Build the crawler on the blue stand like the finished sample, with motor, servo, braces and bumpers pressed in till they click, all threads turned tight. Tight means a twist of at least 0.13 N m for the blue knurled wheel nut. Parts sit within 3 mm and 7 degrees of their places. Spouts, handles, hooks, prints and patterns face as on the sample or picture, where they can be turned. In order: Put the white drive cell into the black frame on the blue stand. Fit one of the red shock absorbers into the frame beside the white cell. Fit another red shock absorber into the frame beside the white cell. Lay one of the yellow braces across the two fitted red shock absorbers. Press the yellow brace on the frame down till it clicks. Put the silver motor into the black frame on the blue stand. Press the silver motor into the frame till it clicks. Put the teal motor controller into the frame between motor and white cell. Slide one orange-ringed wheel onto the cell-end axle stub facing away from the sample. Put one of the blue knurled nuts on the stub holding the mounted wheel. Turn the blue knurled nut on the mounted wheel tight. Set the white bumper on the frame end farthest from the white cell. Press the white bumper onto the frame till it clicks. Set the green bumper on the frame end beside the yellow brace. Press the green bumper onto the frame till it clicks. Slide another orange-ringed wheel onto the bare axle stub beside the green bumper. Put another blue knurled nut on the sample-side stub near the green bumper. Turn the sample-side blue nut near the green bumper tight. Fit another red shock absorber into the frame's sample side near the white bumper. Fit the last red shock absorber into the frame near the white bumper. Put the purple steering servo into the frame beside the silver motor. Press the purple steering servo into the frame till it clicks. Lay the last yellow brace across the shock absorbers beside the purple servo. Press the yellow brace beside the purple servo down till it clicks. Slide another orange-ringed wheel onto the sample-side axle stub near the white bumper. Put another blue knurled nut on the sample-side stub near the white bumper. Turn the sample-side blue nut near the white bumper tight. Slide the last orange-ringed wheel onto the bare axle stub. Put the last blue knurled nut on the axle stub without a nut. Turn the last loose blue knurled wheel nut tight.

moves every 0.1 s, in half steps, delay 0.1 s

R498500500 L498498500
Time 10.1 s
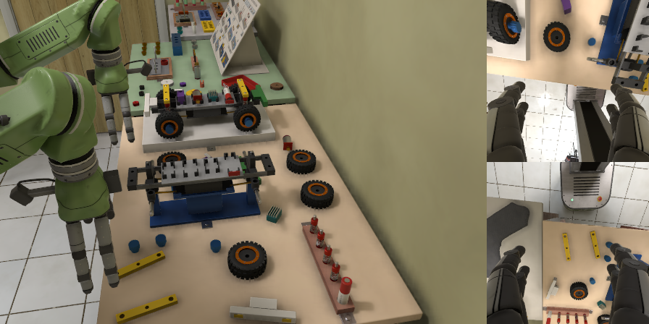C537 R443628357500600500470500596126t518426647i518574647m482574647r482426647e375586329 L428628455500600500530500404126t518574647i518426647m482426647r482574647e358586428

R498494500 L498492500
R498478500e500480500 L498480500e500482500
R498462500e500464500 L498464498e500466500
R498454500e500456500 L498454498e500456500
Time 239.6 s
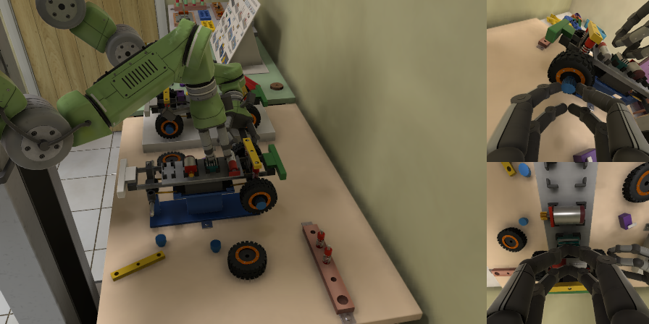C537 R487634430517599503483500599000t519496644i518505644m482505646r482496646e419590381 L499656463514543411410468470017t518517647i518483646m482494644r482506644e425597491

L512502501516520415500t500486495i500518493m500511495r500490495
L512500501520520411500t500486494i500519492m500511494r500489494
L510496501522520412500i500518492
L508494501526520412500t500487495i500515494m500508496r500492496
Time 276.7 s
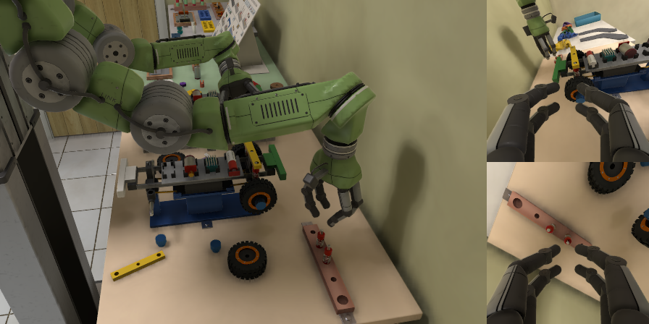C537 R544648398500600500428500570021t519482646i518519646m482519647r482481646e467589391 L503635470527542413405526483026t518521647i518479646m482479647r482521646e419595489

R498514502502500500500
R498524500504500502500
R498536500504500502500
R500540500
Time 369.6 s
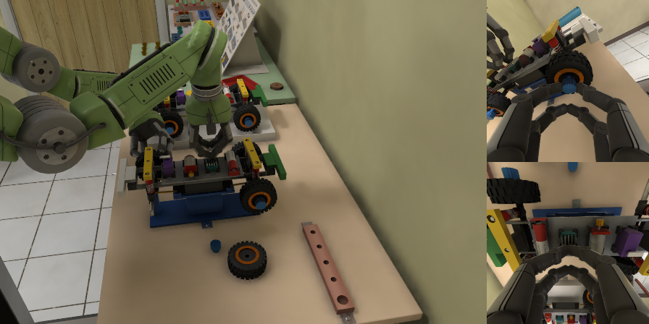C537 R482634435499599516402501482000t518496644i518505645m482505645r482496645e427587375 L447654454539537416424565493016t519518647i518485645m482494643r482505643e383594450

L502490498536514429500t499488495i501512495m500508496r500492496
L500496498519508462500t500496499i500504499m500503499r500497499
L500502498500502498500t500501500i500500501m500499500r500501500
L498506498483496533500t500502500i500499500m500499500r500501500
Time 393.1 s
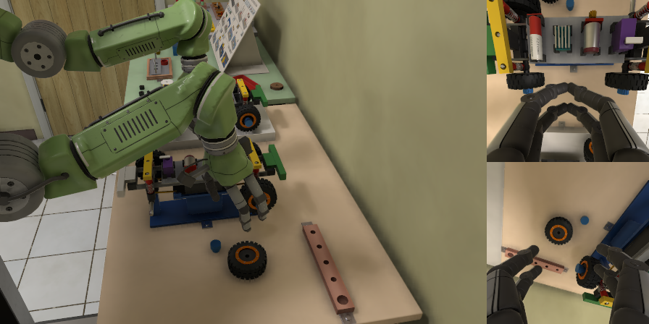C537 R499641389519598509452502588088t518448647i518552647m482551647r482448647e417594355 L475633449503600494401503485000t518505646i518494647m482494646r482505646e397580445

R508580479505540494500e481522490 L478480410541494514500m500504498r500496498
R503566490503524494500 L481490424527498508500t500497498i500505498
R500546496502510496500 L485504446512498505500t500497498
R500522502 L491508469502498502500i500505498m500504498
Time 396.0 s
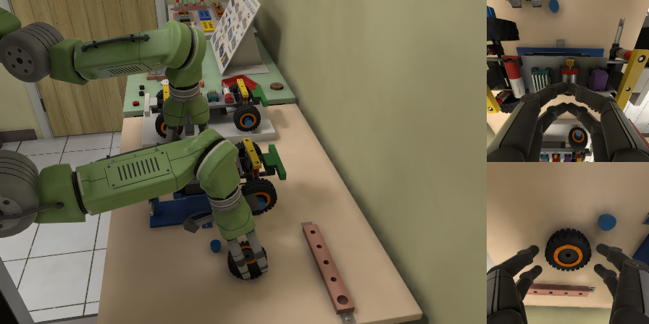C537 R502666386523597507471500596088t518448647i518552647m482551647r482448647e417599354 L471633432497599515401499483000t518506646i518494647m482494647r482505647e399579439

R506520503t500504500i500498500m500498500r500502500
R504512500t500510500i500492500m500493500r500508500
R502506500t500512500i500489500m500489500r500512500
Rt500502500i500496500m500496500r500504500
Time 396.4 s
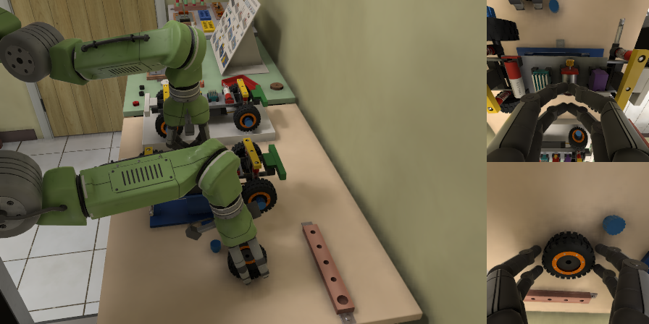C537 R503669386524597507471500596074t518456647i518546647m482546647r482454647e417599354 L471633432497599515401499483000t518506646i518494647m482494647r482505647e399579439

R502502500500500502500t500509499i500484499m500483499r500516499
R502500500t500520496i500468494m500470494r500530494
Rt500529494i500459489m500460489r500540489
hold
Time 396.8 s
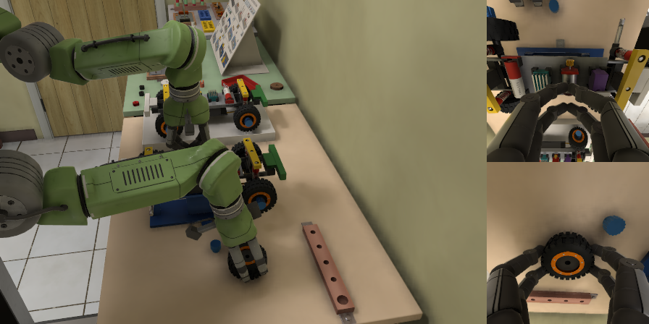C537 R503669386523597507471500596067t519458646i518542647m482540647r482460646e417599354 L471633432497599515401499483000t518506646i518494647m482494647r482505647e399579439

Rt500524496i500466492m500467492r500533492
Rt500519497i500472495m500473495r500527495
Rt499515498i500477496m500479496r500522496
Rt499512499i500482498m500484498r500517498
R502494500t499511499i500483498m500485498r500516498
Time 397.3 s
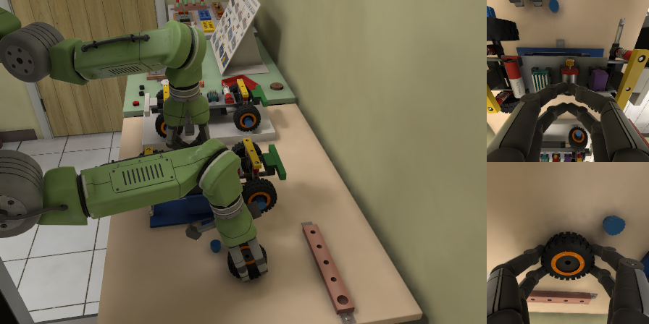C537 R503669386523597507471500596068t519458646i518542647m482540647r482460646e417599354 L471633432497599515401499483000t518506646i518494647m482494647r482505647e399579439

R498484500
R488472501502502500500t500514498i500479497m500480497r500520497
R474464500510508503500t500516498i500476496m500477496r500523496
R458464498525524512500i500475496
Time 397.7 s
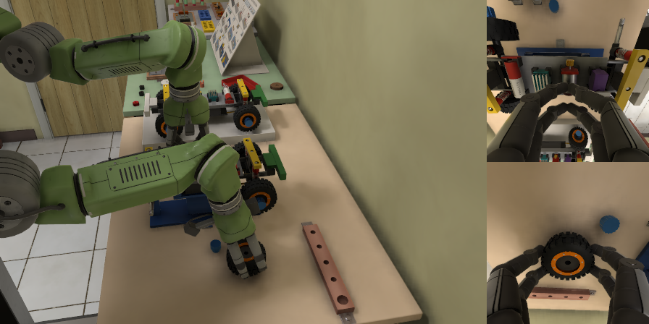C537 R500663386523597509473497596068t519458647i518542647m482540647r482460647e414599353 L471633432497599515401499483000t518506646i518494647m482494647r482505647e399579439

R448470495540540522500i500476496
R448480495550548530500i500477496m500479496r500522496
R454486494553552535500t499515498i500478497m500479497r500521497
R456490494553552541500
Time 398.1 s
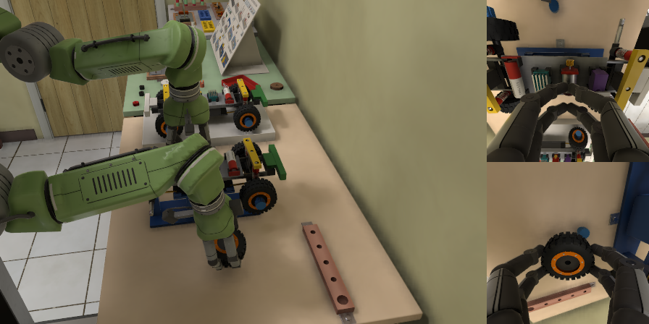C537 R489658386513594531503468595068t519458647i518542647m482540647r482460647e406599348 L471633432497599515401499483000t518506646i518494647m482494647r482505647e399579439

R456494496552550547500t500514498i500479497m500480497r500520497
R456494496550548553500t500514498
R456496496547544554500
R456496496545540558500
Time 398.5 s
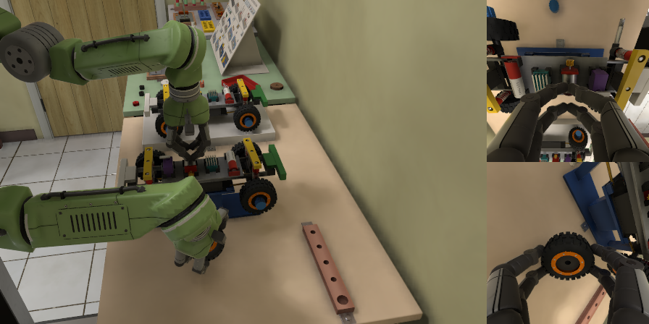C537 R479655386500579562550446568068t519458647i518542647m482540647r482460647e403598346 L471633432497599515401499483000t518506646i518494647m482494647r482505647e399579439

R456496498543536562500
R456496500540532566500
R454498502540530568500
R453496504538524570500
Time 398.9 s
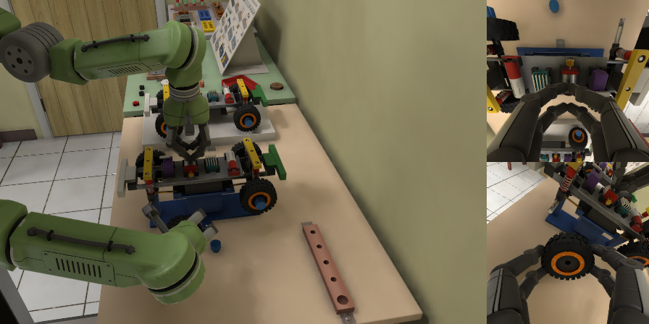C537 R469654386489553584586462535068t519458647i518542647m482540647r482460647e404597344 L471633432497599515401499483000t518506646i518494647m482494647r482505647e399579439

R449496508534518567500
R453496514526510550500
R458496520515506531500
R474496520507502517500
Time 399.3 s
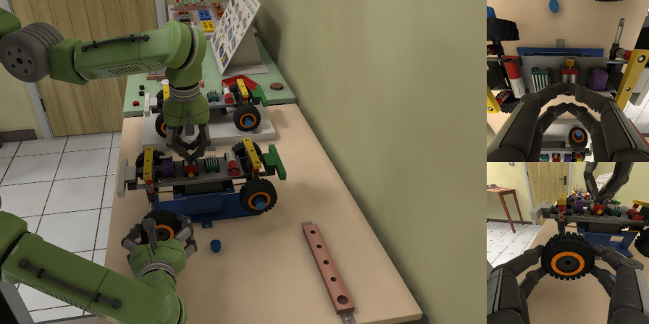C537 R458652388483527595598495518068t519458647i518542647m482540647r482460647e403596344 L471633432497599515401499483000t518506646i518494647m482494647r482505647e399579439

R489500515503500506500
R499502508
hold
hold
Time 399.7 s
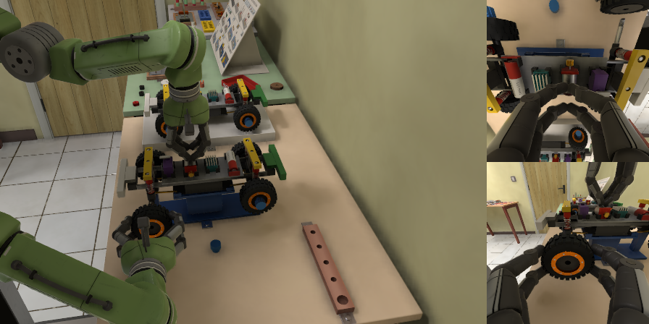C537 R455651391483524596598500518068t519458647i518542647m482540647r482460647e402596344 L471633432497599515401499483000t518506646i518494647m482494647r482505647e399579439

hold
hold
hold
hold
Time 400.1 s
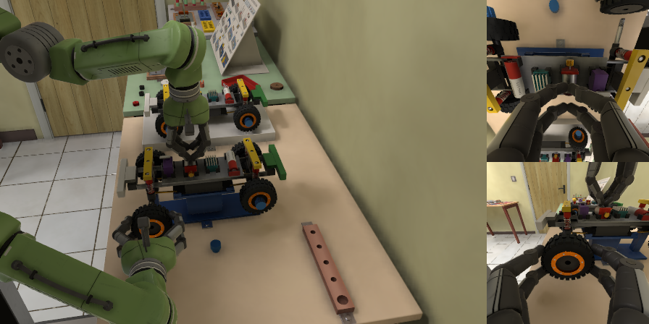C537 R455651391483524595598499518068t519458647i518542647m482540647r482460647e402596344 L471633432497599515401499483000t518506646i518493647m482494647r482505647e399579439

R502502504
R501502506
R499504510502502502500
R499504512
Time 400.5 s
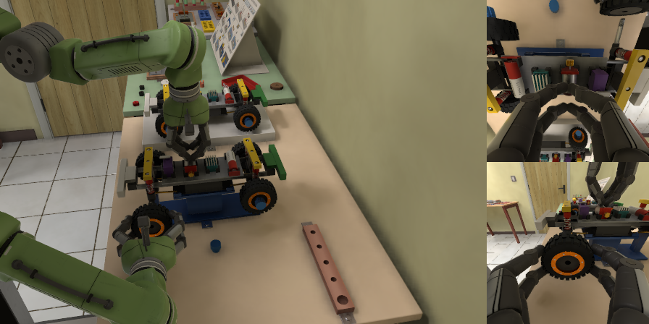C537 R455652392483524596598500517068t519458647i518542647m482540647r482460647e401597344 L471633432497599515401499483000t518506646i518494647m482494647r482505647e399579439

R499504512502500500500
R501502508
R501500506
R501500506
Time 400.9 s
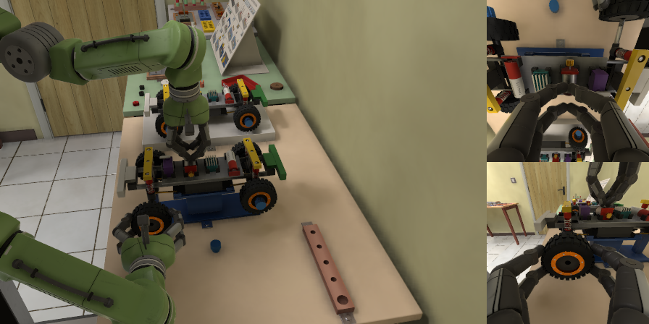C537 R454652394483523596598499518068t519458647i518542647m482540647r482460647e401597345 L471633432497599515401499483000t518506646i518493647m482494647r482505647e399579439

hold
hold
hold
R501502506i501479497m501481497r501520497
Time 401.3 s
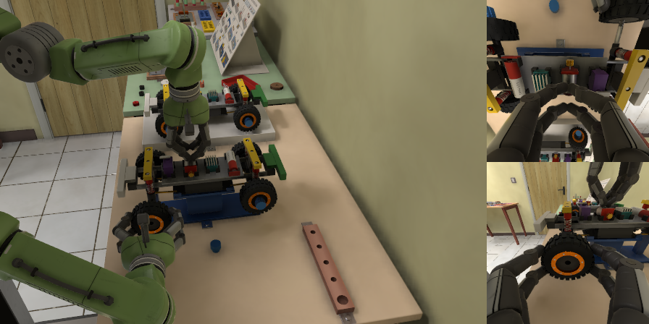C537 R454652394483523596598499518068t519458647i518542647m482540647r482460647e401597345 L471633432497599515401499483000t518506646i518493647m482494647r482505647e399579439

R501502512
R498500520
R498500526
R497500530
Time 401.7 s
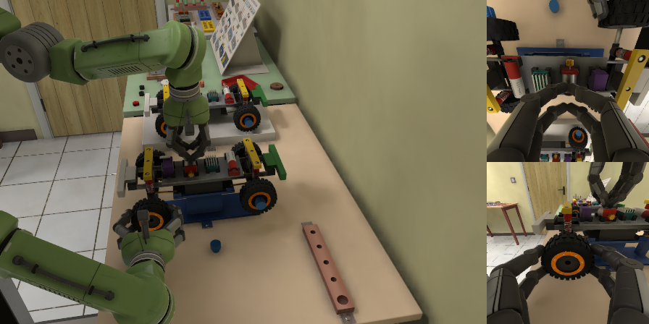C537 R453652398483523596598499518068t519458647i518542647m482541647r482460647e400597345 L471633432497599515401499483000t518506646i518494647m482494647r482505647e399579439

R497500530
R500502522
R501502512t499510499i501484498m501485498r501515498
R501500506t500504500i500495500m500495500r500505500
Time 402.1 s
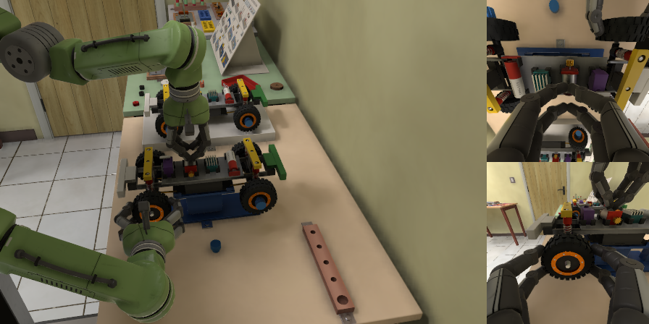C537 R453652402483523596598499518068t519458647i518542647m482541647r482460647e398597346 L471633432497599515401499483000t518506646i518493647m482494647r482505647e399579439

R502500504t500499500i500501500m500501500r500499500
Rt500499500i500501500m500501500r500499500
Rt500498500i500502500m500502500r500498500
Rt500498500i500502500m500502500r500498500
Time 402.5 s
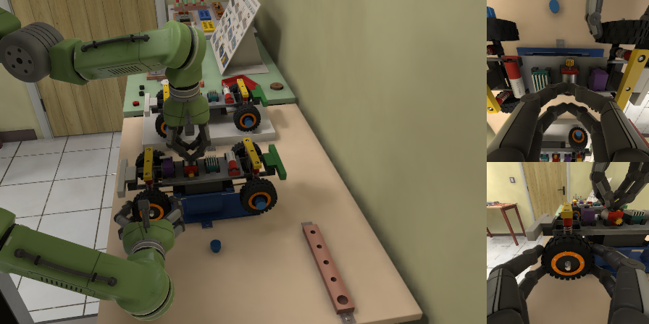C537 R453652403483523596598499518072t519456647i518544647m482543647r482457647e398597346 L471633432497599515401499483000t518506646i518493647m482494647r482505647e399579439

Rt500494500i500505500m500506500r500494500
Rt500494500i500506500m500507500r500492500
Ri500504500r500494500
hold
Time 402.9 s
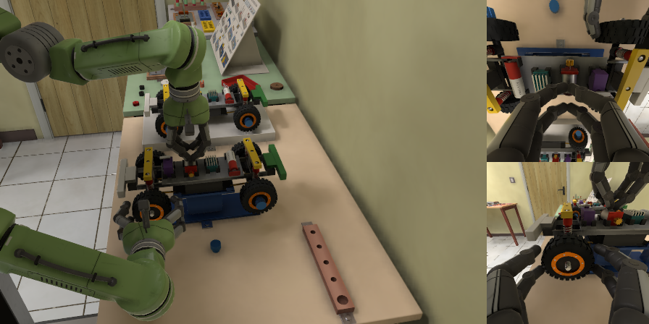C537 R453652403483523596598499517083t519450647i518549647m482549647r482451647e398597346 L471633432497599515401499483000t518506646i518493647m482494647r482505647e399579439

R504498496 L498518502t501494498i500509496m500508496r500492496
R505490488 L498504502t501500500i500502498m500502498r500499498
R512482479 L498492502t501507501i500494500m500494500r500507500
R523474470 L498482500t500511501i500491500m500491500r500510500
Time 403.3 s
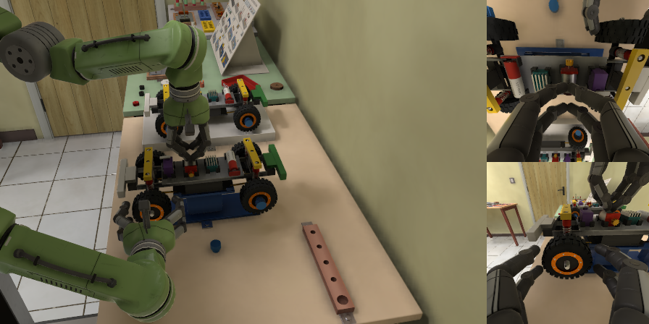C537 R454650400483523596598500517084t519450647i518549647m482550647r482450647e398597345 L471633432496599515401498483000t519507646i518493646m482493646r482507646e398579439

R539472469497500494500t500507500i500496500m500495500r500505500 L500470500502502500500
R556478477492498481500t500513500i500490500m500490500r500500499 L504464500500508500500
R561488487481492464500t500513500i500488500m500488500r500499500 L510466499498522500500t500494500i500505500m500504500r500496500
R554494497471486443500i500488500m500488500 L518478498496544500500t500494500i500505500m500504500r500495500
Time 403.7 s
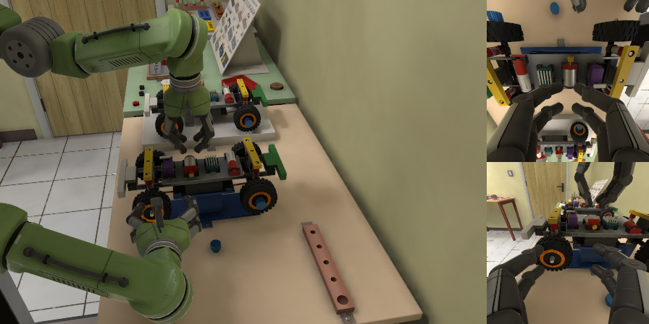C537 R465646395485532594597488520066t519460647i518542647m482542647r482451646e404595345 L472626432497599515400499491014t518515647i518485647m482485646r482514646e400576438

R540498504462480430500t500507500i500488500m500488500 L524488498496560502500t500494500i500505500m500505500
R532500507458474428500t500510500i500488500m500488500 L524496500496570502500t500494500i500505500m500505500r500495500
R528498506458468430500t500512500i500488500m500488500 L522498500496576500500t500494500i500505500r500495500
R526500506456464434500t500503499i500496499m500496499r500505500 L522504498496578498500i500505500m500505500r500495500
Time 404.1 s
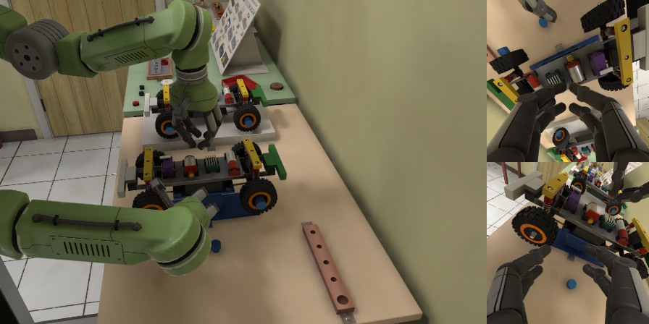C537 R473647396493563578575452546042t519471647i518529647m482529647r482449647e402595346 L478625432503599512408498539000t518507647i518492647m482492647r482508647e402578438

R528502506453460438500t500512496i500481494m500481494r500525498 L524508496498578498500t500497499i500504499m500503499r500497499
R528504506453456442500t500504500i500497500m500496500r500504500 L524510498500578496500t500492496i500511495m500510496r500490496
R528506506450452447500t500503501r500504500 L522510498502578496500t500494498i500507497m500506498r500494498
R527508508448450451500r500501501 L520514500503576494500t500495498i500507497r500495498
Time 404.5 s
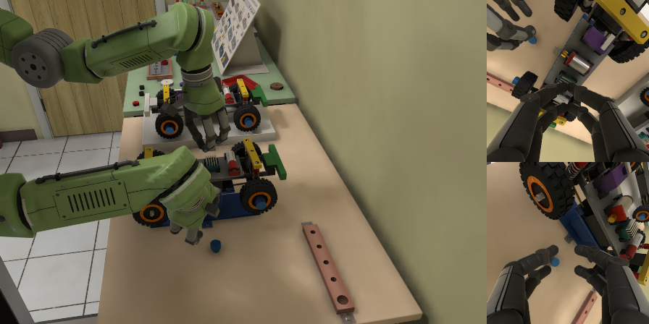C537 R480648396504586550530451582027t519478646i518520646m482520646r482460647e402596347 L484627431511599508444499583000t518505647i518493647m482494646r482506646e403583439

R525510508448448457500t500499501r500511500 L518516500503568494500m500505498
R525512508445446463500r500512500 L512520499502554496500
R523518508448450469500r500512500 L508518499502536496500t500496498
R522522506458460478500t500508498i500489497m500490497r500510498 L504516500502518496500i500506498
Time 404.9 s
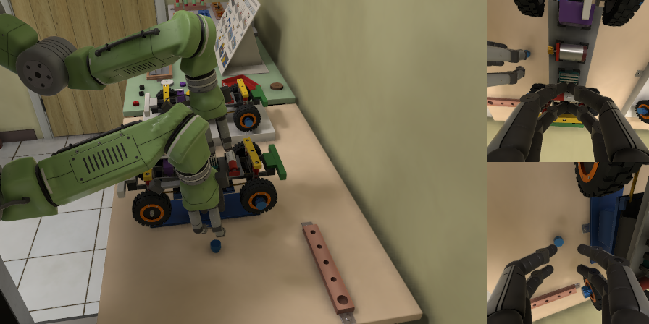C537 R486652397517597518485484598030t519477647i518523647m482522647r482471647e407596352 L487631431516599504481499598000t518505647i518493647m482494647r482506647e403587439

R516524503469472485500t499500500i500499500m500501500r500507500 L500512500502506498500
R508520501483486492500t500499500i500501500 L498512498t500496498
R502514500494494497500 L498512498500500500500t500497498i500506497
L496512500
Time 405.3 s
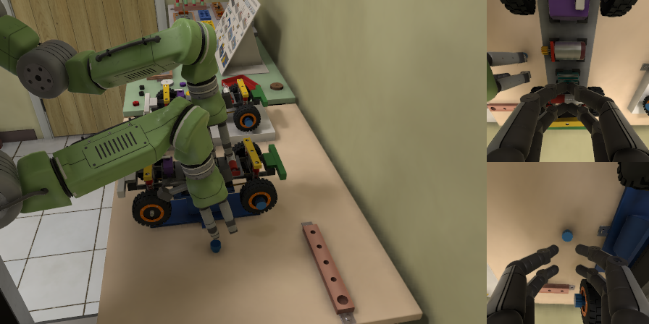C537 R489656398521598506471500596028t519478647i518521646m482522646r482477647e409597354 L488633430517598504484498599000t518505647i518493647m482494647r482506647e403588439

Rm500501500 L496518500t500492496i500511495m500510495r500490495
L496522500t500480489i500527484m500527484r500473484
L496524502t500470480i500540469m500539469r500460469
Lt500469479i500542467m500541467r500459467
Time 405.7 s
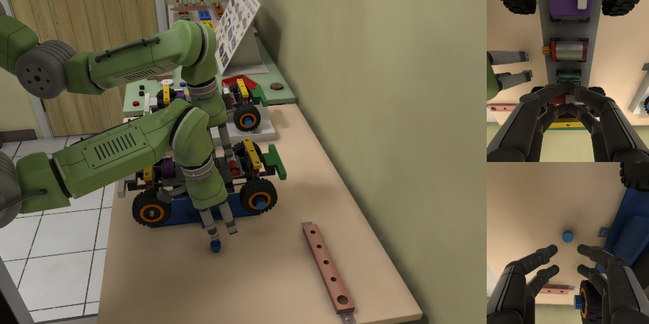C537 R489656397521597507470500596029t519477647i518522646m482523646r482477647e409597354 L488634430517598504484499599000t518504645i518494645m482495646r482505646e403588439

Lr500459467
Li500542468
hold
hold
